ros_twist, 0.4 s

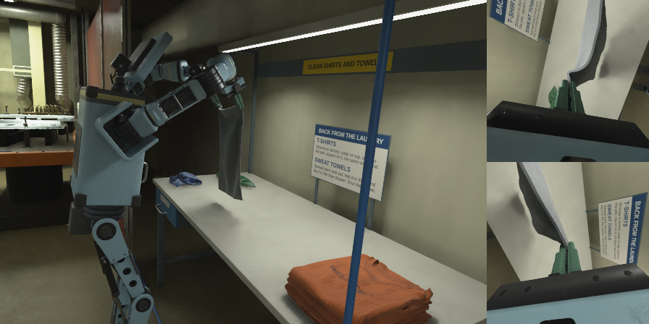R 538 -116 1349, 51 5 -86, 86 0 51, 3. L 537 131 1341, 47 -31 -82, -87 -1 -50, 3. Base. Camera -255 -1516 1404, 50 84 -20, 87 -50 6

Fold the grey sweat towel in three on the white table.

right_twist: {linear: {x: 0.000, y: 0.000, z: 0.000}, angular: {x: 0.00, y: 0.00, z: 0.00}}
right_gripper: {position: 0.000}
left_twist: {linear: {x: 0.000, y: 0.000, z: 0.000}, angular: {x: 0.00, y: 0.00, z: 0.00}}
left_gripper: {position: 0.002}
cmd_vel: {linear: {x: 0.007, y: -0.055}, angular: {z: 0.000}}
